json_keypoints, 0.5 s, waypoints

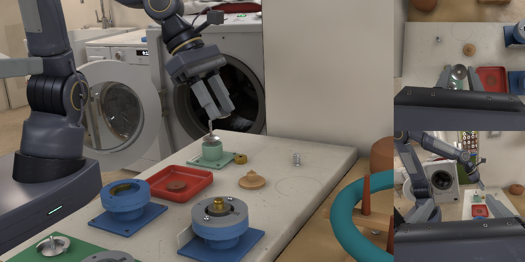R 399 -115 274, -18 97 -15, 98 17 -3, 110. L 482 249 118, 53 -2 -85, -4 -100 0, 34. Camera 975 -435 368, -60 74 -32, 79 60 -8
{"right": {"points": [420.1, -232.1, 291.7, 335.0, -126.6, 275.9, 462.9, -104.0, 272.0]}, "left": {"points": [418.9, 251.7, 220.3, 480.7, 222.2, 118.2, 483.1, 275.8, 118.2]}}

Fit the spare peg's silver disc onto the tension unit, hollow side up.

{"right": {"points": [420.3, -231.8, 291.7, 335.3, -126.3, 275.7, 463.3, -103.8, 272.0]}, "left": {"points": [377.1, 268.8, 206.2, 439.6, 258.8, 103.8, 439.5, 278.8, 103.8]}}
